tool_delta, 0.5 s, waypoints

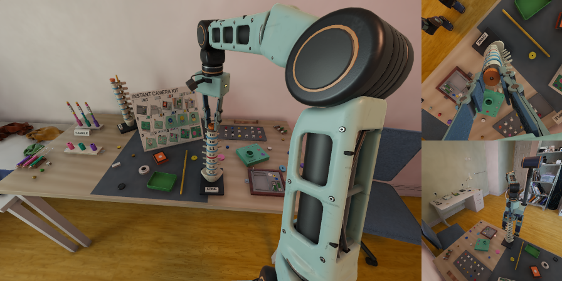R 6 340 519, 0 100 0, -84 0 55, 27. Base. Camera 702, 0 63 77, 100 0 0

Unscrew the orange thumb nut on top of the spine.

R500500500500500499495 B500500500
